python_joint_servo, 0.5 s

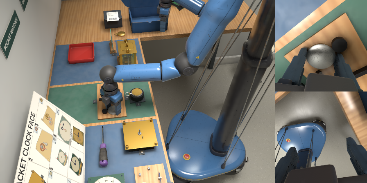R joints 13 -10 120 0 -110 -13, 358 -278 982, 0 0 -100, 0 -100 0, 94. L joints 15 11 76 0 -88 51, 488 323 872, 0 0 -100, 91 -41 0, 54. Torso joints 830. Base. Camera 171 1031 1798, 18 -66 -73, -97 -25 -1
right.servo_j([0.220, -0.173, 2.095, 0.000, -1.923, -0.220])
right.gripper.move(0.094)
left.servo_j([0.259, 0.195, 1.334, 0.001, -1.532, 0.884])
left.gripper.move(0.054)
torso.move(0.830)
base.move(0.000, 0.000, 0.000)

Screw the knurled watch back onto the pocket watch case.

right.servo_j([0.221, -0.173, 2.096, 0.000, -1.922, -0.221])
left.servo_j([0.244, 0.162, 1.470, 0.002, -1.632, 1.036])
left.gripper.move(0.049)
